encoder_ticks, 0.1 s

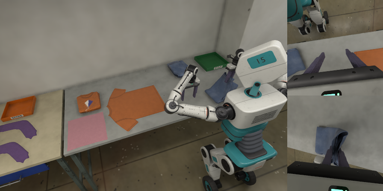R joints 121 40 -102 104 -60 84 60, 420 -120 933, -1 18 -98, 5 -98 -18, 20. L joints 116 68 -82 120 115 -112 58, 334 302 962, 1 1 -100, -1 100 0, 90. Torso joints 212. Base. Camera -563 867 1936, 72 -17 -67, -29 -95 -8
3429,2498,889,3229,1370,3002,2726,20,3367,2824,1118,3409,3361,769,2704,90,212,0,0,2048

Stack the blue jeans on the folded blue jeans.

3434,2497,893,3222,1374,3014,2720,11,3367,2824,1118,3410,3361,769,2705,90,213,0,0,2048
